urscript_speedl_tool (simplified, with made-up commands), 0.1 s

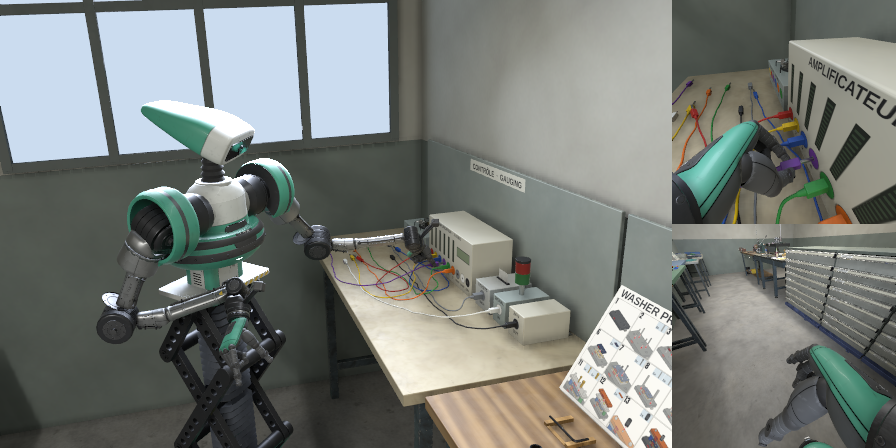R -242 759 1231, 50 80 -32, -55 1 -84, 72, tips 15 -12 123, 15 106 124, 6 43 74, -10 40 66, -22 39 60. L 327 793 1983, 56 82 15, 26 0 -97, 2, tips 15 -34 124, 16 -57 125, 7 -46 63, -10 -42 56, -22 -42 51. Base. Camera 850, -1 30 95, 100 5 0

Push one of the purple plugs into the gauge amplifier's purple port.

right: speedl(in_tool([0.000, 0.000, 0.000, 0.00, 0.00, 0.00]), a=5)
right: rq_move(65)
right: set_thumb([0.000, 0.000, 0.000])
right: set_index([0.000, 0.000, 0.000])
right: set_middle([0.000, 0.000, 0.000])
right: set_ring([0.000, 0.000, 0.000])
right: set_little([0.000, 0.000, 0.000])
left: speedl(in_tool([0.023, 0.005, 0.013, 0.00, 0.00, 0.00]), a=5)
left: rq_move(255)
left: set_thumb([0.000, 0.000, 0.000])
left: set_index([0.000, 0.000, 0.000])
left: set_middle([0.000, 0.000, 0.000])
left: set_ring([0.000, 0.000, 0.000])
left: set_little([0.000, 0.000, 0.000])
set_base([0.000, 0.000, 0.00])
